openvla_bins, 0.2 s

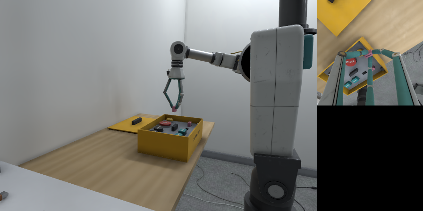R 88 4 1024, -3 98 20, 100 3 -2, 13, tips 0 -13 199, 11 6 199, -11 6 199. Base. Camera 343, 2 -98 -19

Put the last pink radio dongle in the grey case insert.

141 136 87 128 113 125 0 128 128 128 128 128 128 128 128 128 128 128 128
